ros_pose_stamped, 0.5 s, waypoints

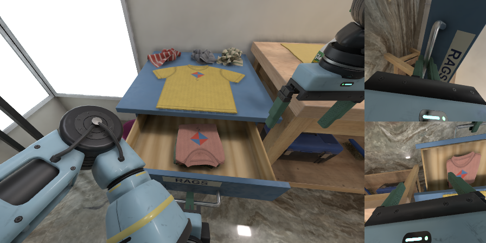R 466 -256 242, 0 0 -100, 0 100 0, 110. L 373 -21 22, 86 -8 -51, 50 -4 86, 12. Base. Head 0 45. Camera 245 0 464, 71 0 -71, 0 -100 0
right_pose: {position: {x: 0.4664, y: -0.2565, z: 0.2425}, orientation: {x: 0.000, y: -1.000, z: 0.000, w: 0.000}}
right_gripper: {position: 0.1100}
left_pose: {position: {x: 0.3729, y: -0.0212, z: 0.0221}, orientation: {x: 0.641, y: 0.585, z: 0.334, w: 0.368}}
left_gripper: {position: 0.0118}
base: {forward: 0.0000, left: 0.0000, turn_left: 0.000}
head: {pan: 0.000, tilt: 0.786}

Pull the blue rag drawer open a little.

right_pose: {position: {x: 0.4660, y: -0.2567, z: 0.2426}, orientation: {x: 0.000, y: -1.000, z: 0.000, w: 0.000}}
left_pose: {position: {x: 0.4671, y: -0.0323, z: 0.0230}, orientation: {x: 0.641, y: 0.585, z: 0.332, w: 0.369}}
left_gripper: {position: 0.0000}
base: {forward: -0.0001, left: 0.0000, turn_left: 0.000}
head: {pan: 0.001, tilt: 0.786}
